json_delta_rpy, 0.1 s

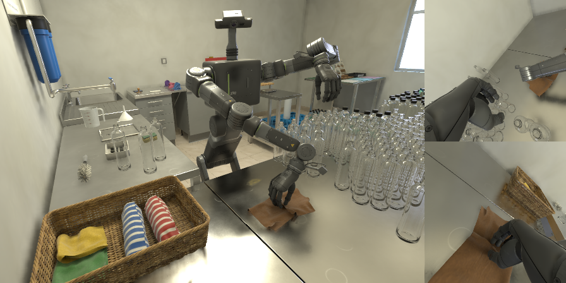R 553 -92 23, 0 -1 -100, 2 -100 1, 14, tips 15 33 124, 21 61 125, 4 63 125, -13 59 122, -27 61 109. L 443 181 393, 0 0 -100, -96 27 0, 30, tips 15 -24 125, 21 -69 125, 4 -69 125, -13 -70 122, -28 -72 110. Base. Camera 1111 -640 604, -84 38 -38, 43 90 -4

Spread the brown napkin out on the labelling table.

{"right": {"position": {"x": -0.4, "y": 0.4, "z": 1.5}, "grip": 0.25, "thumb": {"thumb_x": -0.1, "thumb_y": 4.8, "thumb_z": -0.7}, "index": {"index_x": 0.0, "index_y": -3.7, "index_z": -0.9}, "middle": {"middle_x": 0.0, "middle_y": -4.5, "middle_z": -0.1}, "ring": {"ring_x": 0.0, "ring_y": -3.2, "ring_z": 0.0}}}
